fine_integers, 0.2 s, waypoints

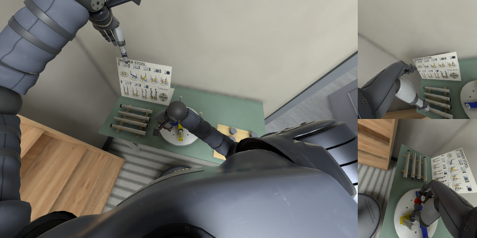R 372 -44 243, -17 -9 -98, 83 52 -20, 3, tips 18 34 106, 19 59 108, 6 45 63, -10 42 56, -22 41 51. L 603 25 539, 0 0 -100, -100 0 0, 96, tips 15 12 123, 21 -106 124, 4 -106 125, -13 -107 122, -28 -104 102. Base. Head -20 62. Camera 111 -21 820, 44 -16 -88, -34 -94 0
37233,-4357,24320,-14659,-26438,2552,274,1787,3380,10568,1927,5851,10794,632,4457,6286,-1006,4250,5603,-2159,4146,5111,60335,2550,53927,22221,-22202,-8,9600,1511,1199,12309,2107,-10567,12423,400,-10621,12529,-1251,-10688,12155,-2813,-10439,10221,0,0,0,-3476,10820

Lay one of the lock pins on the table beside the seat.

39286,-3623,16348,-16910,-25660,3487,0,1855,4145,10182,2033,4885,10260,631,4459,6278,-1059,4213,5658,-2118,4144,5113,60287,2509,53937,22222,-22207,-9,9600,1510,1198,12309,2107,-10567,12423,400,-10621,12529,-1251,-10688,12155,-2813,-10439,10221,-8,-1,-7,-3451,10812
